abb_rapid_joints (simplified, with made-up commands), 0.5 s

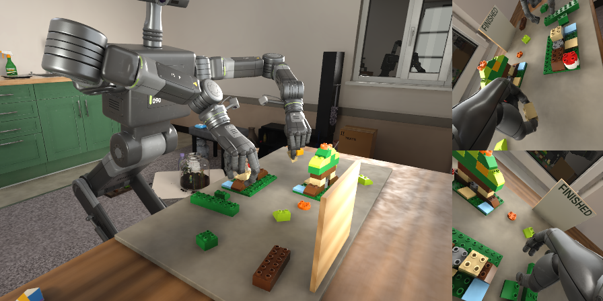R joints 114 37 -115 120 53 -70 96, 496 -116 820, 0 0 -100, 100 -3 0, 41, tips 15 19 124, 24 75 125, 6 75 125, -10 40 66, -21 39 59. L joints 106 59 -109 111 87 -39 -2, 499 190 802, 4 4 -100, -59 81 1, 16, tips 15 -25 124, 15 -66 125, 7 -45 63, -10 -42 56, -22 -42 51. Torso joints 186. Base. Camera 880 -691 1117, -57 76 -31, 80 60 1
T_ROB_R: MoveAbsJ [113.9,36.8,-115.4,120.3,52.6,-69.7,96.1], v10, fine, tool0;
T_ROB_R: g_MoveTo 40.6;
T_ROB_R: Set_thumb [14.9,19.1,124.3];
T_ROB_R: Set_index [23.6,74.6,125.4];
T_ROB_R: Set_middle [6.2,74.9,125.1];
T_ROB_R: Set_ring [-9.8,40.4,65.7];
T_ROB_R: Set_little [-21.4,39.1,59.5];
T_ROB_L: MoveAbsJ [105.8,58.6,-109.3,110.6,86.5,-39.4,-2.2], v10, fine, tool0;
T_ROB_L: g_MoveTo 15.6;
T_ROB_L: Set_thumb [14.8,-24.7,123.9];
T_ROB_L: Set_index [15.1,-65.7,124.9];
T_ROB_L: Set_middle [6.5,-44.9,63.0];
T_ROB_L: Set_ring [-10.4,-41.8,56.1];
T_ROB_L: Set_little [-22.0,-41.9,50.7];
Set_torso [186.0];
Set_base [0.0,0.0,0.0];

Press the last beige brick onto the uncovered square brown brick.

T_ROB_R: MoveAbsJ [113.6,36.8,-115.4,120.1,52.4,-69.6,96.2], v10, fine, tool0;
T_ROB_R: Set_thumb [15.1,18.7,124.3];
T_ROB_R: Set_index [23.6,74.8,125.4];
T_ROB_R: Set_middle [6.2,74.7,125.0];
T_ROB_R: Set_ring [-9.9,40.4,65.8];
T_ROB_R: Set_little [-21.3,39.1,59.5];
T_ROB_L: MoveAbsJ [103.0,58.0,-110.1,123.6,44.1,-46.7,23.8], v150, fine, tool0;
T_ROB_L: g_MoveTo 0.2;
T_ROB_L: Set_thumb [16.4,-41.1,119.5];
T_ROB_L: Set_index [17.7,-50.4,120.2];
T_ROB_L: Set_middle [6.5,-44.4,63.2];
T_ROB_L: Set_ring [-10.2,-41.7,56.4];
T_ROB_L: Set_little [-21.6,-41.9,50.5];
Set_torso [187.1];
Set_base [0.0,-0.1,0.0];
